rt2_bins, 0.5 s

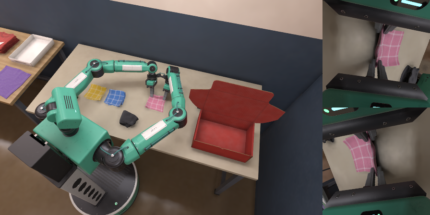R 648 -194 842, -48 -1 -88, 85 24 -47, 8. L 621 -102 843, -42 -25 -87, -85 -23 48, 8. Base. Camera -82 -613 2019, 46 28 -84, 53 -85 1

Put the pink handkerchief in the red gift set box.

0 131 129 131 128 128 128 204 130 128 131 128 128 128 204 128 128 128
